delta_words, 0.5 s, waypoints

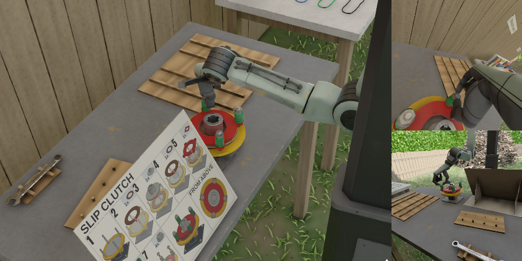R -34 1009 1186, -1 100 6, -17 -6 98, 7, tips 18 37 129, 24 71 131, 8 54 76, -14 51 67. Base. Camera 1149, -4 69 72, 100 6 0

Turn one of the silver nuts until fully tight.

R left 1 away 1 ccw 31 open 8t504496499i499508499m500498513r501498510 B500500499
